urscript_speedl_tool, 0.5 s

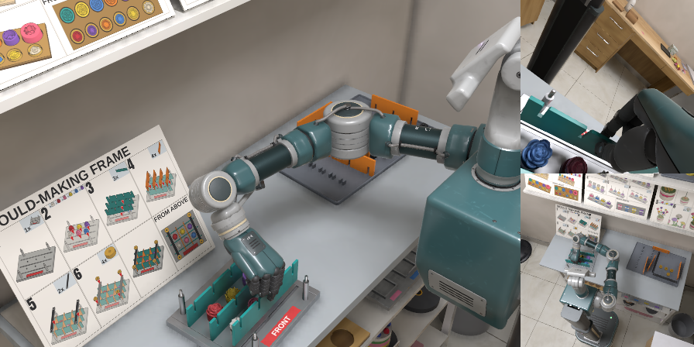R 7 941 854, 4 99 -10, 76 -9 -64, 0, tips 16 39 125, 16 55 126, 7 45 65, -10 42 58, -22 41 52. Base. Camera 1034, 0 61 79, 100 1 0

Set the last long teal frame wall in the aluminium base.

speedl(in_tool([0.000, -0.002, 0.025, 0.00, 0.00, 0.00]), a=5)
rq_move(254)
set_thumb([0.000, 0.000, 0.000])
set_index([0.000, 0.000, 0.000])
set_middle([0.000, 0.000, 0.000])
set_ring([0.000, 0.000, 0.000])
set_little([0.000, 0.000, 0.000])
set_base([0.000, 0.000, 0.000])
